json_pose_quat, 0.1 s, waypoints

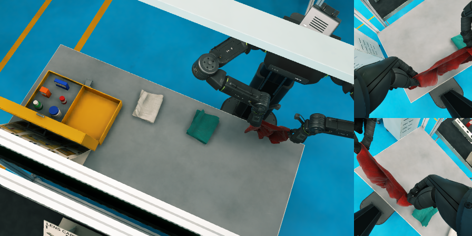R 329 -39 329, -54 4 -84, 83 15 -53, 0, tips 15 38 102, 19 46 105, 3 42 103, -8 36 47, -18 35 43. L 326 131 329, -52 -21 -83, -84 -1 54, 0, tips 12 -36 105, 23 -41 105, 5 -42 107, -9 -36 47, -18 -35 43. Base. Camera 1102 -227 1894, -36 -10 -93, -41 91 6
{"right": {"position": [0.329, -0.039, 0.329], "rotation": [0.227, -0.627, -0.725, 0.170], "gripper": 0.000, "thumb": [0.015, 0.038, 0.102], "index": [0.019, 0.046, 0.105], "middle": [0.003, 0.042, 0.103], "ring": [-0.008, 0.036, 0.047], "little": [-0.018, 0.035, 0.043]}, "left": {"position": [0.326, 0.131, 0.329], "rotation": [0.269, 0.699, -0.651, -0.124], "gripper": 0.000, "thumb": [0.012, -0.036, 0.105], "index": [0.023, -0.041, 0.105], "middle": [0.005, -0.042, 0.107], "ring": [-0.009, -0.036, 0.047], "little": [-0.018, -0.035, 0.043]}, "base": [0.000, 0.000, 0.000]}

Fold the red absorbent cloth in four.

{"right": {"position": [0.343, -0.039, 0.298], "rotation": [0.226, -0.628, -0.725, 0.169], "thumb": [0.016, 0.056, 0.092], "index": [0.017, 0.033, 0.100], "middle": [0.004, 0.034, 0.098], "ring": [-0.009, 0.035, 0.047]}, "left": {"position": [0.340, 0.132, 0.299], "rotation": [0.268, 0.699, -0.651, -0.122], "gripper": 0.001, "thumb": [0.015, -0.060, 0.094], "index": [0.017, -0.031, 0.100], "middle": [0.004, -0.028, 0.099], "ring": [-0.009, -0.036, 0.046]}}
